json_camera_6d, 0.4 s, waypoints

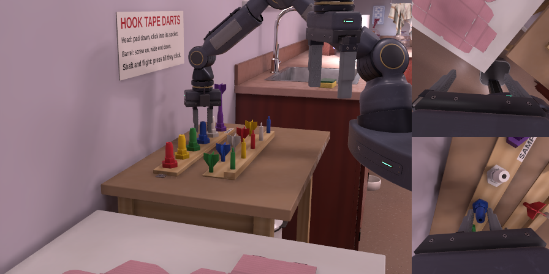R -10 -29 1533, 1 97 26, 99 -5 15, 31. L 208 -88 819, 1 97 26, -18 -25 95, 110. Camera 1266, 0 -97 -26
{"right": {"position": [-0.010, -0.029, 1.533], "rotation": [-0.162, -0.255, 0.953, 0.987, -0.048, 0.155], "gripper": 0.031}, "left": {"position": [0.208, -0.088, 0.819], "rotation": [-0.984, 0.052, -0.171, -0.179, -0.252, 0.951], "gripper": 0.110}}

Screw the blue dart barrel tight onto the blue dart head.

{"right": {"position": [-0.010, -0.029, 1.533], "rotation": [-0.906, -0.105, 0.409, 0.422, -0.238, 0.875], "gripper": 0.031}, "left": {"position": [0.208, -0.088, 0.819], "rotation": [-0.984, 0.052, -0.171, -0.179, -0.252, 0.951], "gripper": 0.110}}
